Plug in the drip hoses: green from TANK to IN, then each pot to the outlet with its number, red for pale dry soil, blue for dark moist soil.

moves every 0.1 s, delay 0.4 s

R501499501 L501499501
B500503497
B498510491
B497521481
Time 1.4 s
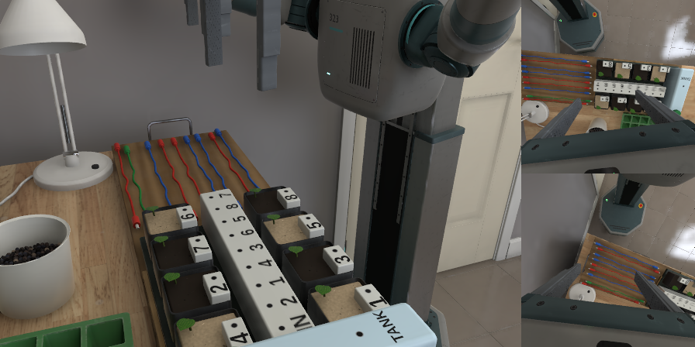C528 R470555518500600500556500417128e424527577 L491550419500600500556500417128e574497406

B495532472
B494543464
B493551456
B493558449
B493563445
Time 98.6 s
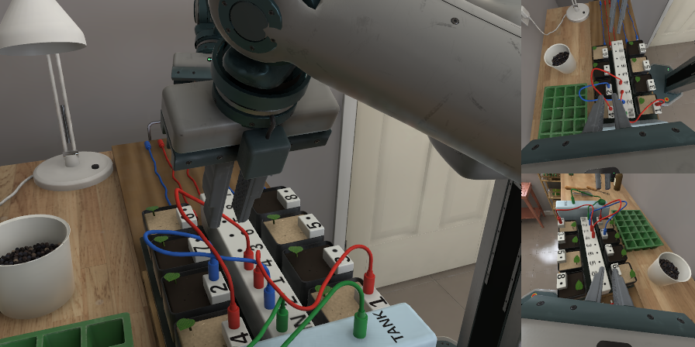C528 R477586427497573431400497501018e490553557 L490569362482589543593500538019e577541311

R470503568516495502500 L481503559478500492500
R470504568516494502500 L480503559478501492500
R470506568517493502500 L480503559479501492500
R469507567517492501500 L480503560479501492500e438469582
R469507567517491501500 L481504560479500493500e446465591
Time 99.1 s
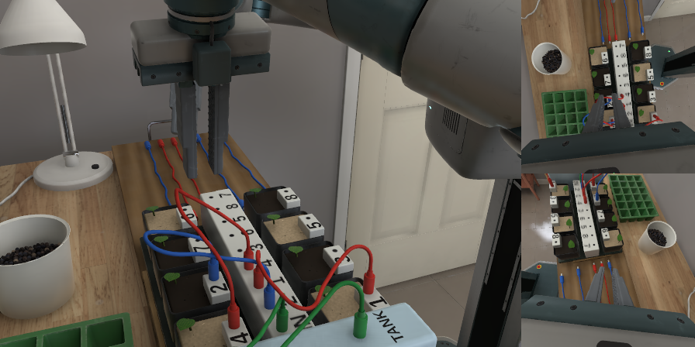C528 R464586455497586449400496499018e494546568 L481568384494599515593500537019e551524325

R469507568516491501500 L482507557478500493500e454464598
R470508568517491502500 L483512554479500493500e460473600
R469508568517491502500 L484520548480500493500e463490595
R469508566517491502500 L486530543481501494500
R471507561516491502500 L488542536481501494500
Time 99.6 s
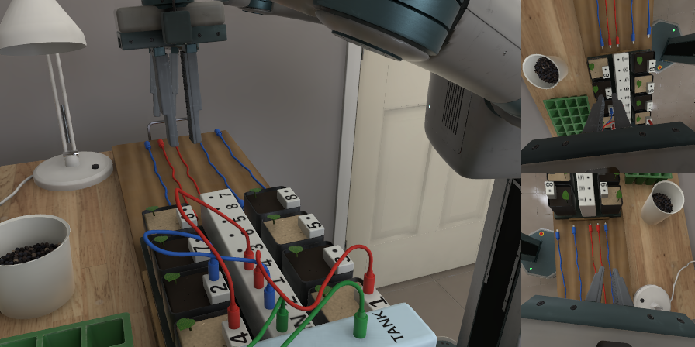C528 R450589482499595469401495487018e496542573 L472570408507599485593499537019e524510355

R474506555514492501500 L490551530482501494500
R479505545512493501500 L492558524483500494500
R484504535509495501500 L494561519484500495500
R489502523507496502500 L496558515486501496500
R493500515 L498552512488501496500
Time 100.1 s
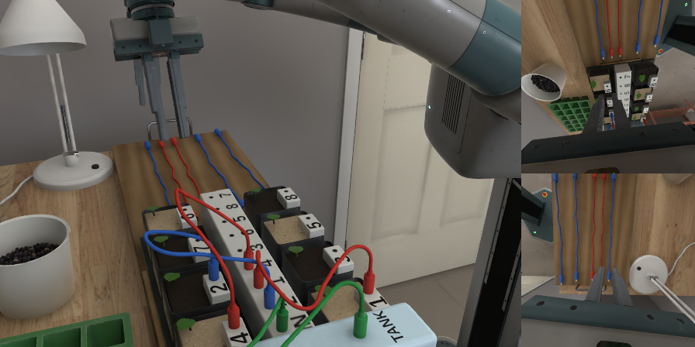C528 R437592509500600490404497473018e497539575 L465579428517589457593500536019e509506392

R497499508503499501500 L498541509491501497500
L499530507493500498500
L500517503
L501508501
hold
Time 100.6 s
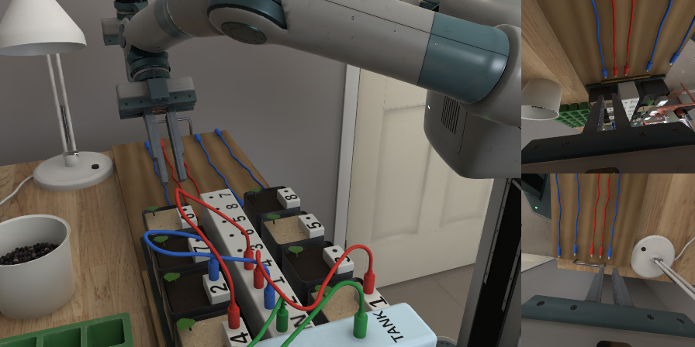C528 R430594524499600502406500466018e497539574 L462603436524575438593500536019e498525415

hold
hold
hold
hold
hold
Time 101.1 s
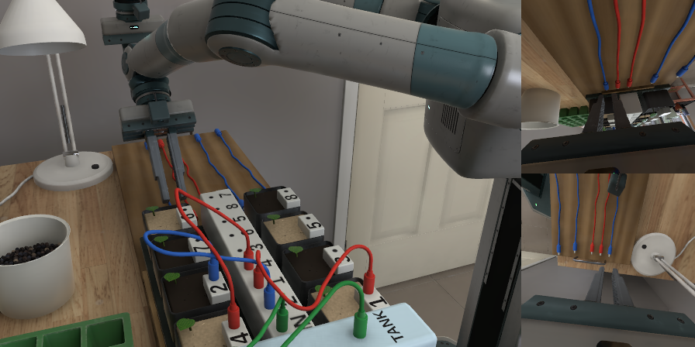C528 R429594525499600503406500466018e497538574 L461611438526570434593500536019e496532422

R502499497 L502499497
hold
L501500497
R501499498 L501500498
hold
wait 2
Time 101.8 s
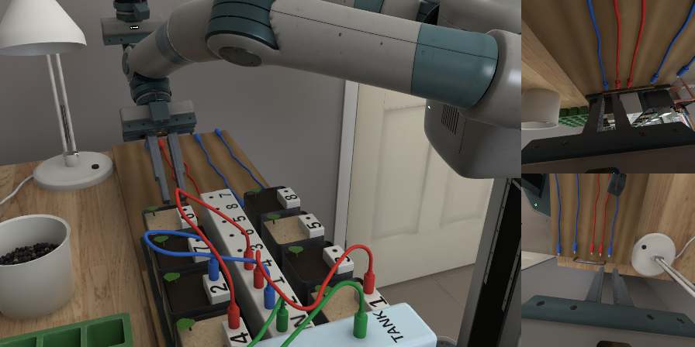C528 R429594524499600503406500466018e497538574 L461611438526571434593500536019e496532422

L502505499
L502511499
L501517498500501500500
L501519498
L501517499e498512507
L501514499
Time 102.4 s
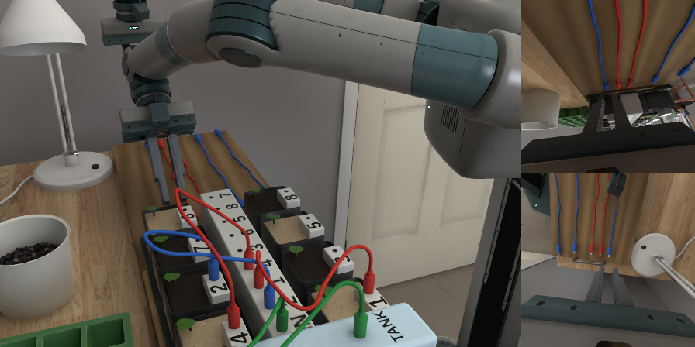C528 R429594524499600503406500466018e497538574 L461612438526571434593500536019e496533421

L501509500
hold
hold
hold
L501500499501500500481
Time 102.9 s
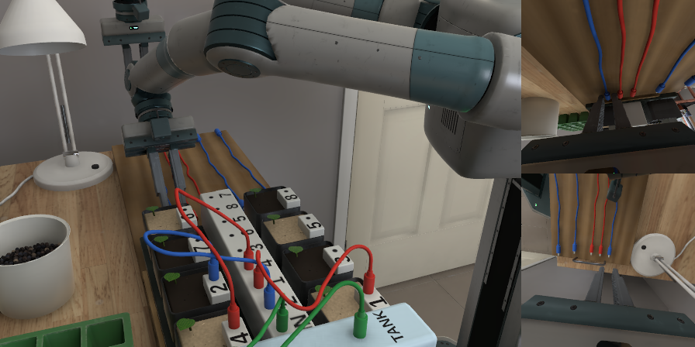C528 R429594524499600503406500466018e497538574 L461619437525570434593500536019e496536422

hold
hold
L502500499500500500500
R502500498501500500500 L502499499501500501500
R502501498502500501500 L502498499503500501500
R502504496504500501500 L502496499507500503500
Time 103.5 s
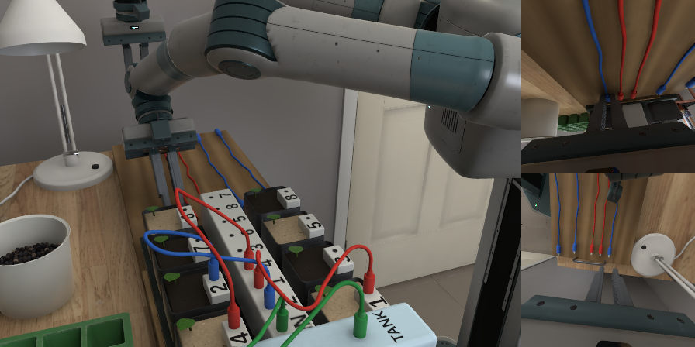C528 R429594524499600503406500466018e497538574 L461620438525571434593500536011e495537423

R503506495506500502500 L501494499511500504500
R503509493507500503500 L501493499515500505500
R504511493509500503500e496499488 L501493499518500506500
R504512493509500504500 L501494500520499507500
R504513492510500504500 L500495501521499508500
R504514491511500504500 L501496501522499508500
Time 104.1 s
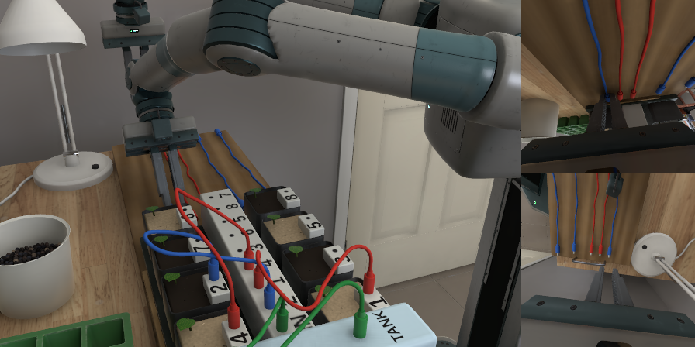C528 R429596524498600507406500466018e497539573 L461619438523575438594500535011e496534418

R504516490512500504500 L501497501522500507500
R504517490513500504500 L501496501522500507500
R504518489514500505500 L500496502521500507500
R505519489514500505500 L500496502520500507500
R505519489514500505500 L500497502517500506500
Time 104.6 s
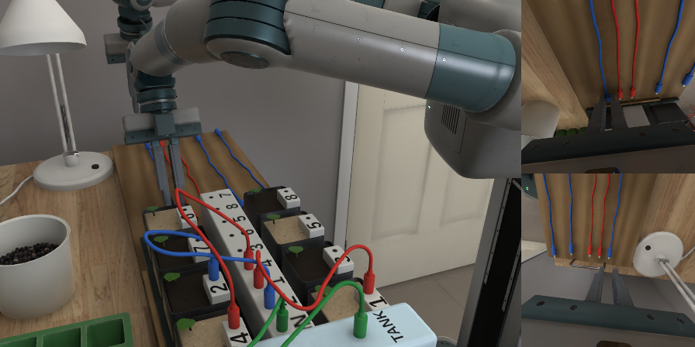C528 R430601521492598520406500466018e495538569 L461617438515591460593501536011e499527399

R505517490512500505500 L501497501513500505500
R504513492510500504500 L501498501508500503500
R503509495507500503500
L501499501
hold
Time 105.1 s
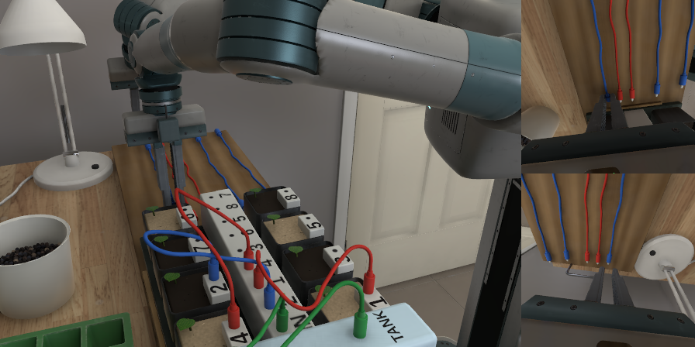C528 R432609517486591538406500466018e492540559 L461616439505599488593500536011e504527379

hold
hold
hold
hold
R501500501 L501499501
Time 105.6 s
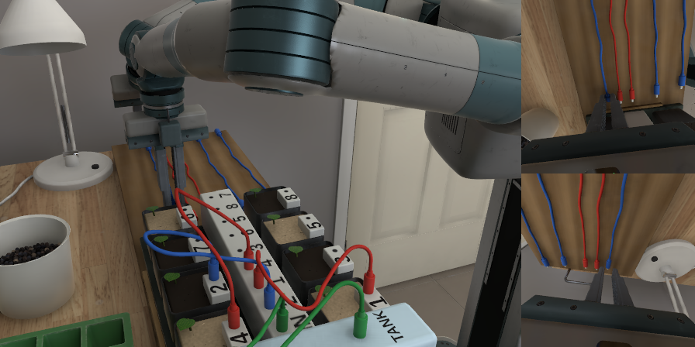C528 R432613514483587547406500466018e491541553 L461616439502600495593500536011e506527374

hold
hold
R501499501
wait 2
R501504501
R501509502
R501515502
R501516502
R501516501
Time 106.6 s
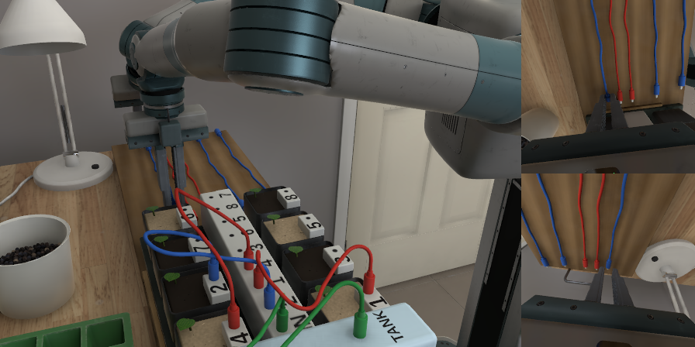C528 R432613515483587547406500466018e491542554 L461616439502600495593500536011e506527374

R502513500500500499500
R502508500
hold
R501501500
hold
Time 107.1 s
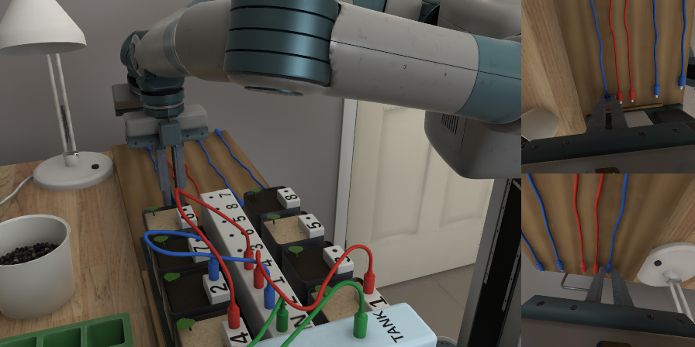C528 R432618515483587547406500466018e490545554 L461616439502600495593500536011e506527374

hold
R501501500500500500500
hold
hold
R501501500500500500481
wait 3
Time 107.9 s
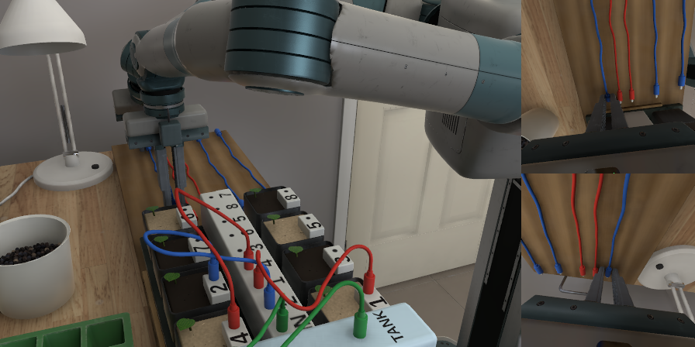C528 R432620515483587547406500466018e490546553 L461616439502600495593500536011e506527374

R502498499499501500500 L501496501501500500500
R504491496497503500500 L501490501503499499500
R506479491494506500500 L501480501506498498500e505495492
R509465486491509501500 L502469500509497496500
R512454481488511501500 L503459500512496495500
R515446478486513501500e505470502 L503451500514496494500
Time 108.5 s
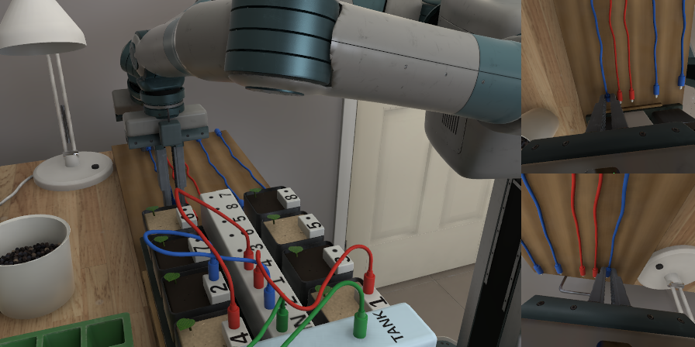C528 R432620515483587547406500467011e490546553 L461615439502600495593500536011e506527374

R517444473484515501500e507463501 L502449498516496494500
R519446469482515502500 L503451495516497495500
R520452466481515502500 L505457490516498496500
R522459463481514502500 L507463486515499497500
R523467460481514502500 L509471481514501499500
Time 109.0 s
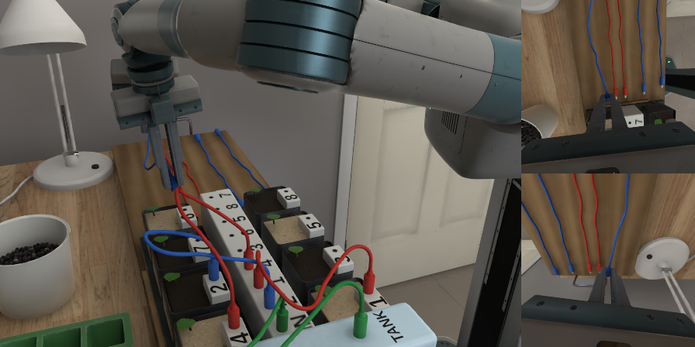C528 R436605508488593536402495480011e491539555 L461601439508599510591489539011e509525368

R524476457480513503500 L510478477513502500500
R526482454480512504500 L512484472513503502500
R527487452479511505500 L512488469513504503500
R528490450478510504500 L513491467513505505500e529516461
R528491448478509504500e498516507 L514492465512506506500
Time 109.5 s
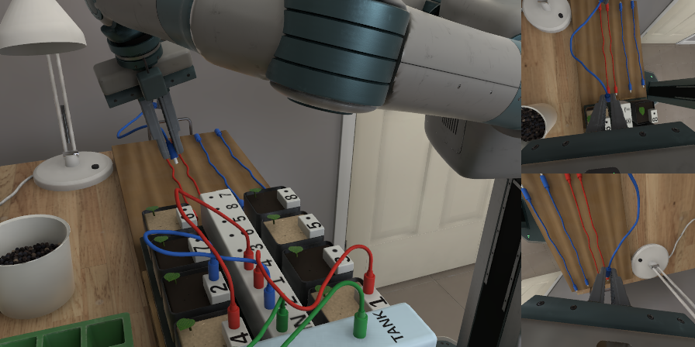C528 R444587494490599513401490503011e494528558 L463586434511594531590477537011e517525356

R529492447477507504500e497519506 L514493464512506508500
R529493445477504504500e497519505 L514493463513506509500
R529493445476501503500 L514494463513506511500
R529494445476498503500 L514495463513506512500
R529495447476496503500 L514496465512506512500
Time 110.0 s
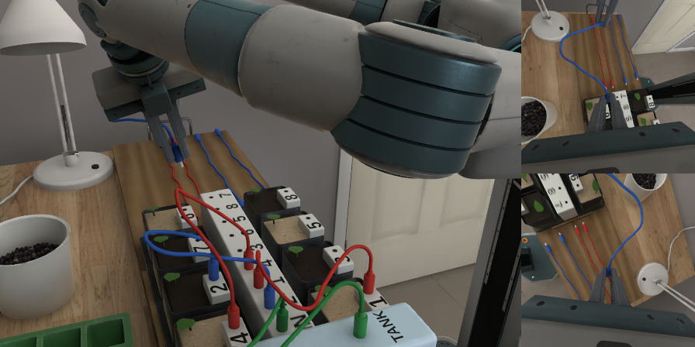C528 R455583473484598486403487522011e495529562 L468581421508588547594477527011e529531339

R528495448476494503500 L513498466511505512500
R527497450476493503500 L512501470510505511500
R526499451476493503500 L510506475509504509500
R523507455476495503500 L508514481507504507500
R519517462476497502500 L506523488
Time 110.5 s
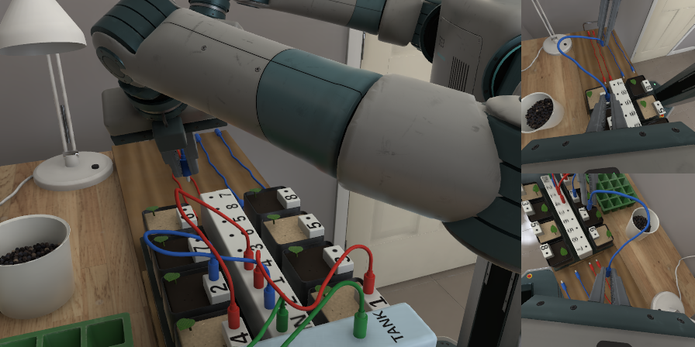C528 R467581450480587456404491525011e494537563 L473580405499579562598489515011e546540324

R514527472477500501500 L504529494502501503500
R510533482479502500500 L502531498
R507533489482503500500e509560510 L502528500
R505528493487503500500 L502522501e499506500
R504519496491502500500 L502514500e500501500
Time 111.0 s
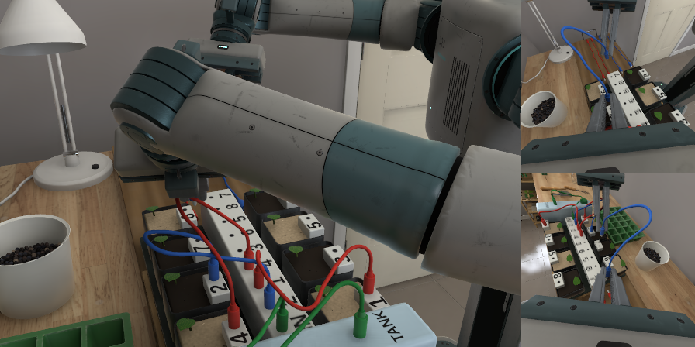C528 R476584431481567429402495521011e492553563 L477585396494571570600499509011e558548317

L501507500
hold
R501500501
hold
hold
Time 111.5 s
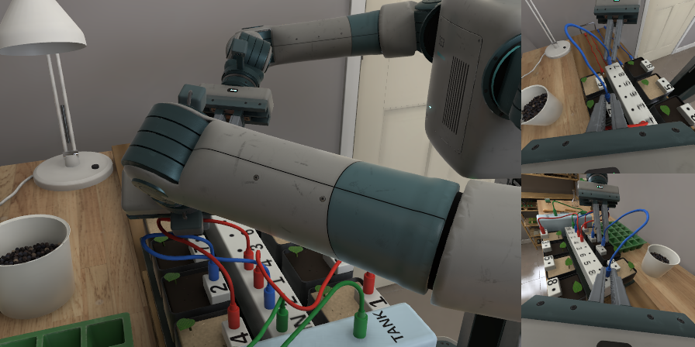C528 R478595427479551417403500525011e495575566 L477595395494571570600500510011e560551315

hold
hold
L501498503
hold
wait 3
R501502501500500501500 L502502500
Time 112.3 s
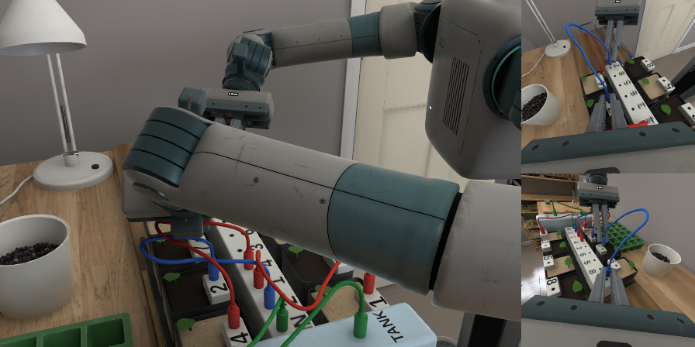C528 R478596427479550416403501525011e495577567 L477595395493571570600500510011e560551315

R501505501 L502505500
R501507501 L502507500
R501507501 L501507501
R500506501 L501506501500501501500
R501506501 L501506501
R501505501 L501505501500500500500
hold
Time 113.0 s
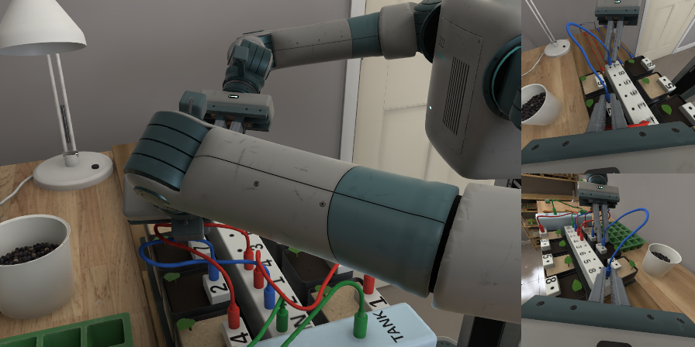C528 R478597427479550416403500525011e495579567 L477596396493571570600500510011e560552315

hold
hold
hold
R500505501 L501504501
R500506501 L501506501
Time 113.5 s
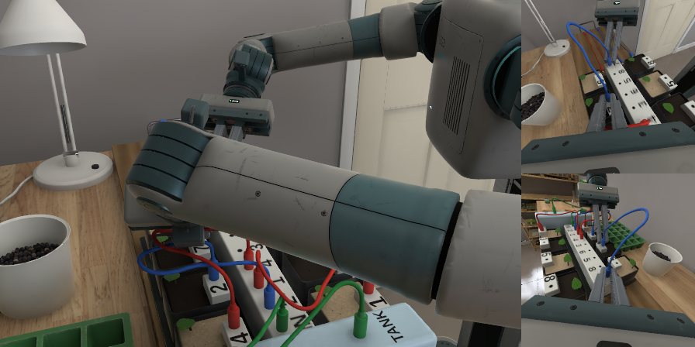C528 R478599427478549416403499525011e496581567 L477598395493570571600500509011e560552315

R500508501 L501508501
R500509501 L501509501
R500510501 L501510501
R500511501 L501511502
R500511501
R500509501502501499500
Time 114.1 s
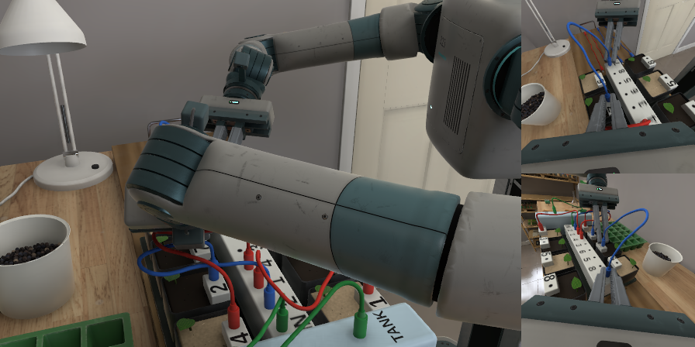C528 R478599427478549416403499525011e496581567 L477598395493570571600500509011e560553315

R501504501 L501504502
R501501501 L501502502
R501499501 L501499501
R501497501 L501498501
L501497501
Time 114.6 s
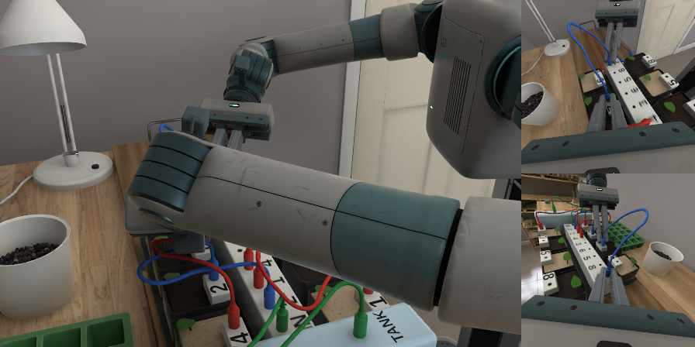C528 R478600427478548415403500525011e497583567 L477600395493570571600500509011e560553315

hold
hold
R501497501500500500510 L501497502500500501510
R501497501500500500507 L501497502500500501508
hold
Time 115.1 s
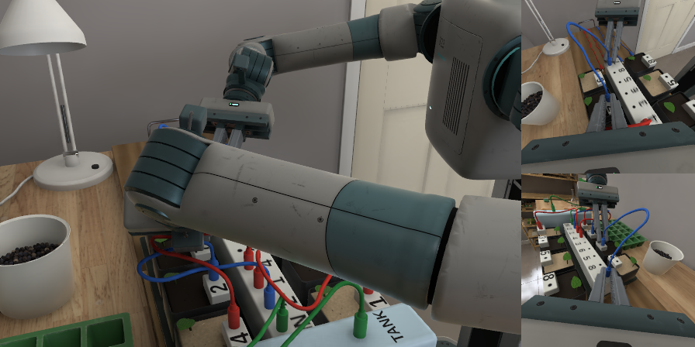C528 R478600427478550416403500525011e496582567 L477599395494571571600500509011e560553315

L502500501500500500500
hold
hold
L501499501
hold
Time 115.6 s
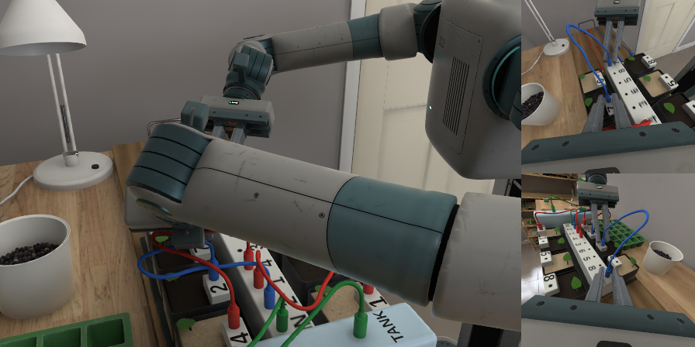C528 R478600427478551417403500525018e496581567 L477599396493571570600500509019e560553315

hold
hold
hold
R501499502
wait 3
R502493506 L501494498
R504486512 L502488494
R506475522 L502479488
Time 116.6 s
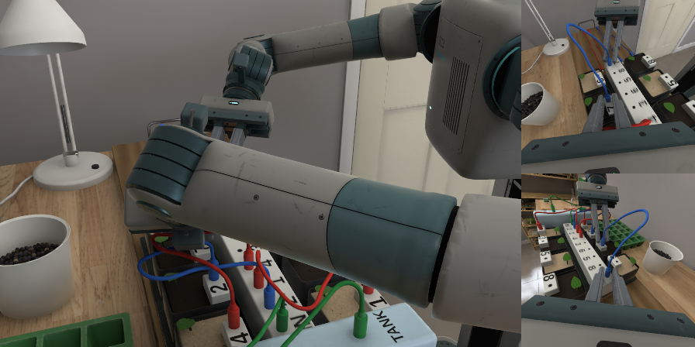C528 R478600427478551417403500525018e496581567 L477599396493571571600500509019e560553315

R506468531501500500500e504470525 L503470484499500500500
R498469544506502499500 L503458486495499499500
R490474554512504498500 L502448491490499498500e490476506
R482482560517506497500 L500441501485498496500e479464513
R477488561519506497500 L499442510481497495500
R476493559519506497500 L499452518478497495500
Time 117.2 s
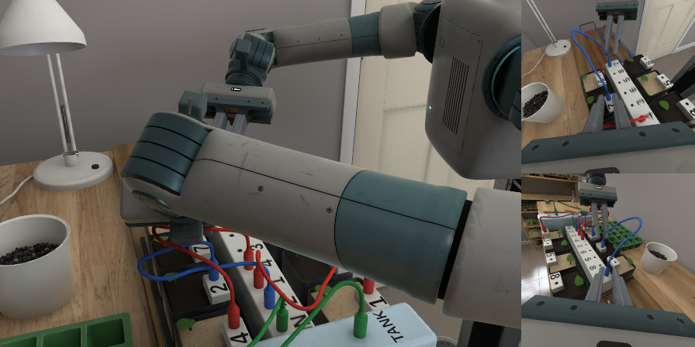C528 R479594432478551417403500526018e497577572 L477594392493571570600500509019e562552315

R475495557519505497500 L499463523476496495500
R477497554518502497500 L498478527476496495500
R478498551518500498500 L498489529476496495500
R479499550517498498500 L498497531476497494500
R479500549517496498500e505481506 L497501532476497494500
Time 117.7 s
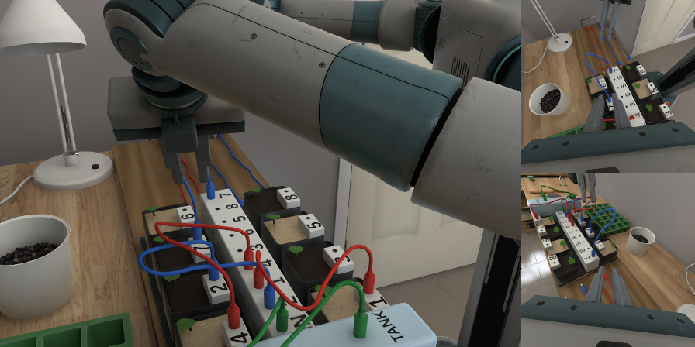C528 R472586455474567431405497532018e500558585 L477572392495583555599497513019e554538320

R479502548517493498500e504482504 L497503533477497494500
R479504548517491498500e502486501 L497502533477496495500
R479504547517488498500 L498503533477496495500
R479506547517487498500 L498502533477496496500
R479506546516485498500 L498503533477497495500e464475567
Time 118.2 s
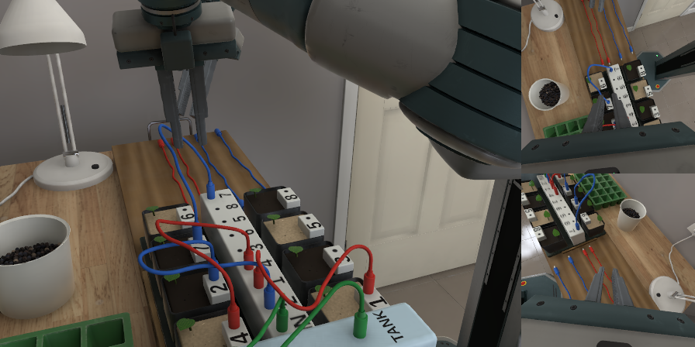C528 R462586476476583449405492531018e503548589 L475568403501597524598494519019e538523334

R479507545516483498500 L498504532477497495500e469472571
R480508545516482498500 L497507531478497495500e475469575
R480508545517482498500 L497511529478497496500e479471578
R480508544517482498500 L497521527479497496500e478485576
R479507544517483498500 L497529525480497496500e475502572
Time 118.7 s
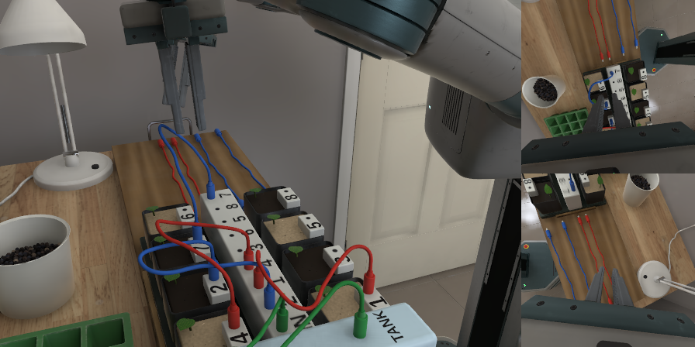C528 R452588495486593467401489512018e504543589 L474569417509599492596494526019e522511357

R480507541516483498500 L496542524481497496500
R481506537514485498500 L495552522481497496500
R485505531512488498500 L496559520482497496500
R489503524509491499500 L496561517483498497500
R494502516507493500500 L497557515485498497500
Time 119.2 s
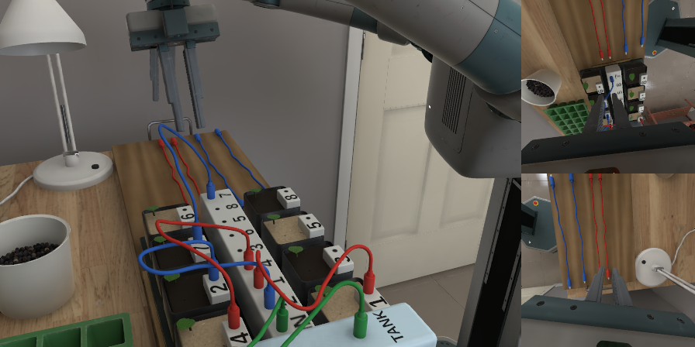C528 R443592514495599486401493485018e502541586 L472575429517591463594495533019e512502387

R496500509 L498551512487499498500
R499500504 L498541510491499499500
R500499502501499500500 L499530506493500499500e493528529
L500517503
L501508501498500500500
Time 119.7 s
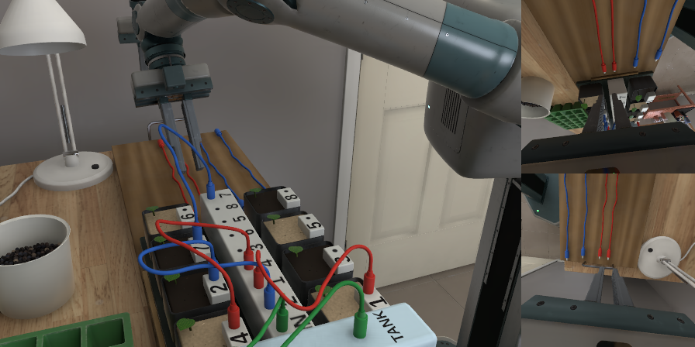C528 R437594526499600501406499467018e500540582 L469598437525577442593498537019e501518411

L501502500
hold
hold
hold
R501499499
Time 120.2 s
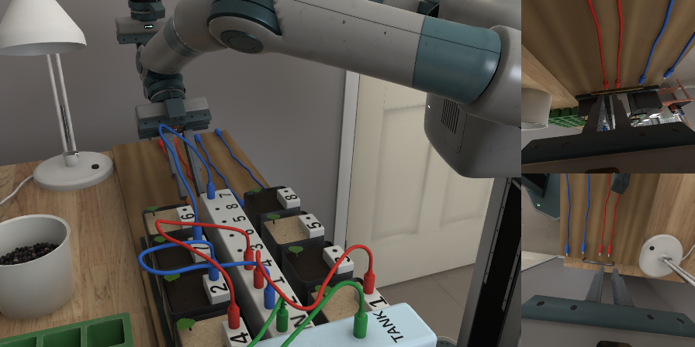C528 R436594528499600502406500465018e500539582 L468611440527570435592500538019e497528422

R501499498 L501499498
R501499497 L501499497
hold
R501498497
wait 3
L502505499
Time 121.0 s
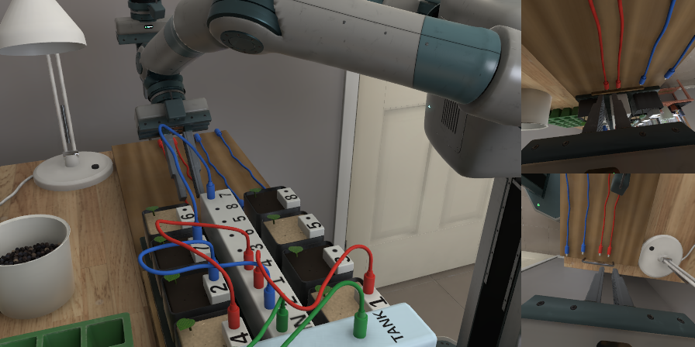C528 R436594527499600503406500465018e500539581 L468611440527571435592500539019e497528422

L502512499
L502518499
L501520499
L501519499
L502515499
R502499499 L502509499
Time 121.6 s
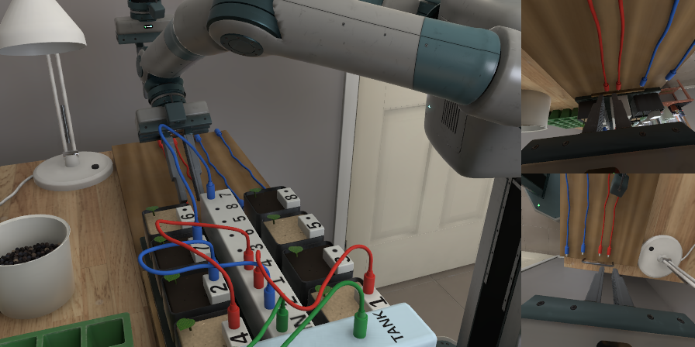C528 R436594527499600503406499465018e500539581 L468613440527571435592500539019e497529422

hold
hold
hold
L501500499501500500481
hold
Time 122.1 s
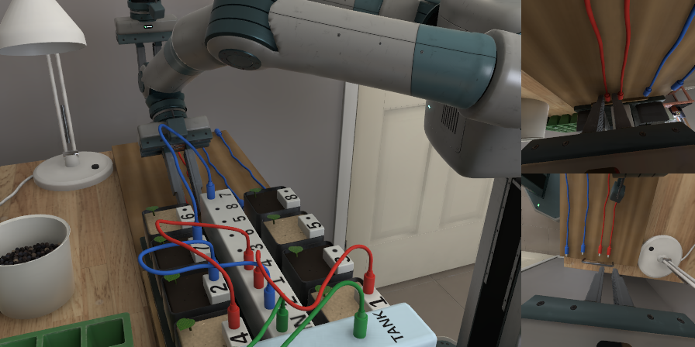C528 R436594527499600503406500465018e500539581 L468620440527570435592500539019e496534422

hold
hold
R501499499501500500500
R501501498502500501500 L501499499502500501500
R502502497503500501500 L501498499505500502500
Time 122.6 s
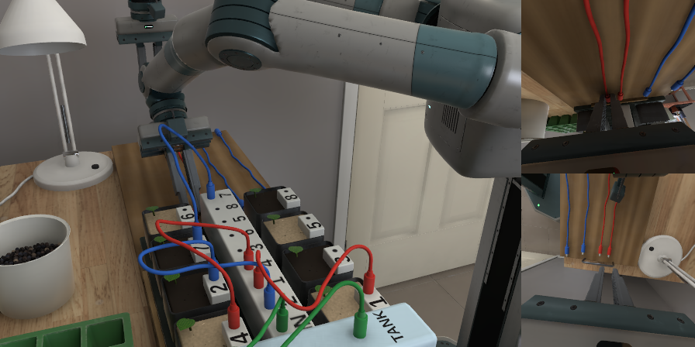C528 R436594527498600503406499465018e500539581 L468620440527571435592500539012e496534422

R503505495505500502500 L501496500509500504500
R503507494507500502500 L501493499513500505500
R504510493508501503500 L501493499516500507500
R504511492509501503500 L501493499519500508500
R504513492510501504500 L501495500520500508500
R504514492511500504500 L500495501521500508500
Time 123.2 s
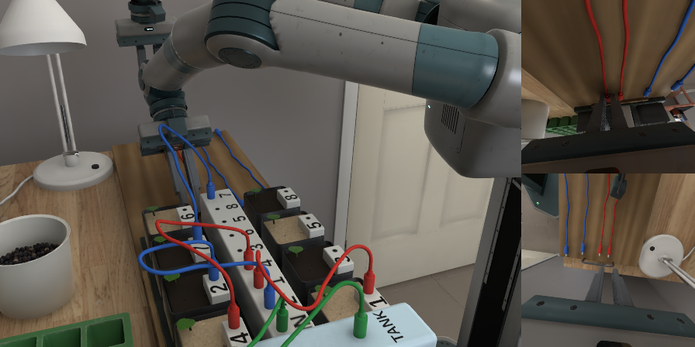C528 R436595527498600505406500465018e500539580 L468619440526574438592500538012e496532419

R504515491511500504500 L500496502521500508500
R504516490512500504500 L500496502522500508500
R505517489513501505500 L501496502522500508500e513496449
R505518489514501505500 L501497501521500508500
R505518489514501505500e490497469 L501497501518500507500
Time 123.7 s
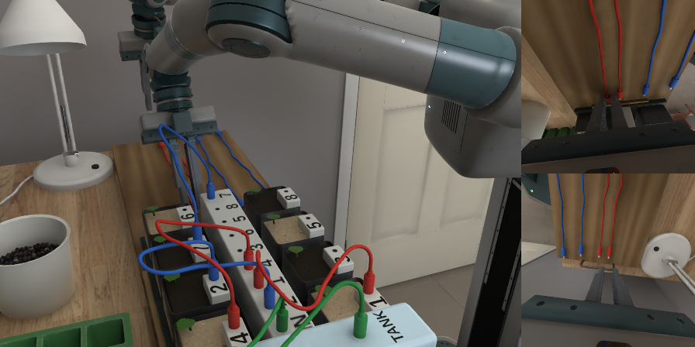C528 R437601524493598518406500466018e498540576 L468617440517589458592501538012e499524401

R505518489514500505500e491492467 L501497501515500506500
R504515491512500504500 L501497501510500504500
R504511494509500503500 L500498501506500502500
R503507497505500502500
hold
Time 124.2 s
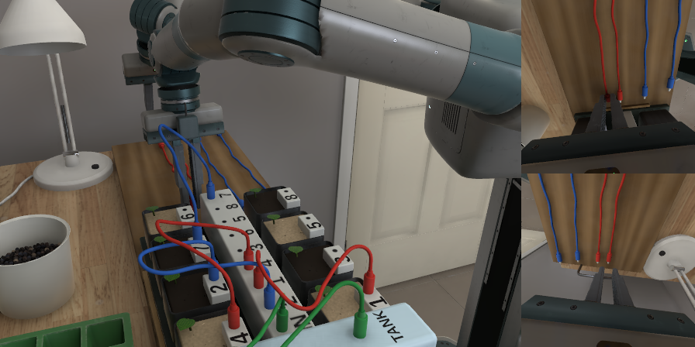C528 R439608520487592536406500467018e494541567 L468616441505599486593501538012e505522381

hold
L502499500
hold
hold
R501504500
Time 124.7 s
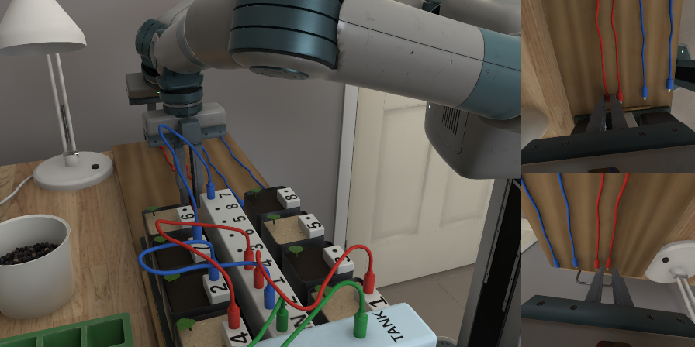C528 R439613517483587547406500467018e492539559 L468616441502600495593500538012e507523374

R501509500501501500500
R501514500
R501516500
R501515500
R502513500
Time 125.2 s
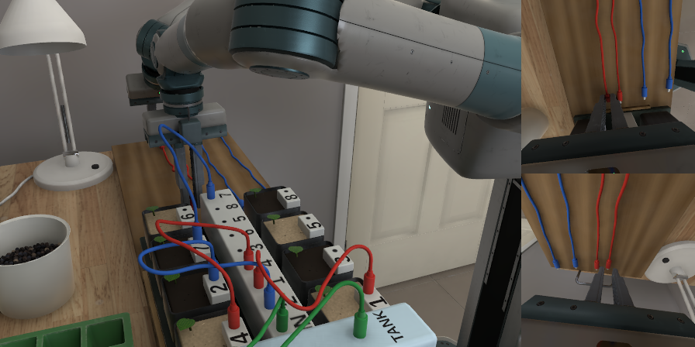C528 R439613517483587547406500466018e492539559 L468616441502600495593500538012e507523374

R502508500
hold
hold
R501500500499500500482
hold
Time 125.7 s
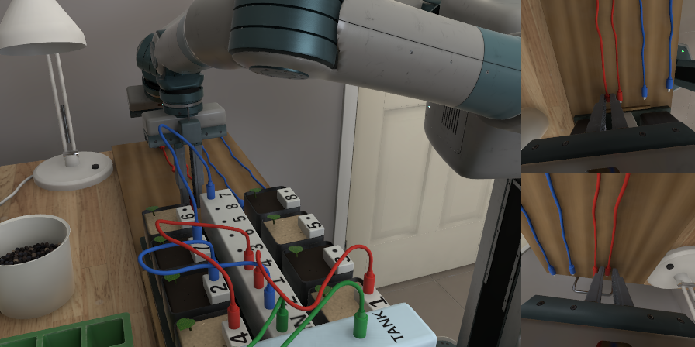C528 R439619517484586548405500467018e491543558 L468616441502600495593500538012e507523374

hold
hold
R501499500 L501498500
R502494497498501500500 L501490500502499500500
R503486494496503499500 L501480500504497500500
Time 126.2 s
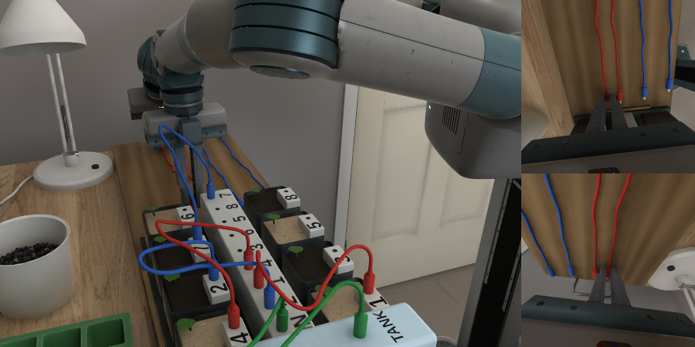C528 R440620517483586547405500467012e491543558 L468616441502600495593500538012e507523374

R505474488493505499500 L501465500506495499500
R507463483491507499500 L502452501508494498500
R509454478489509498500 L502440501511492497500
R510449474487510498500e504471495 L503433500512492497500e518481481
R511445469484510498500e506464494 L504430498514491498500
R513444463482510498500e506467494 L505430494515491498500
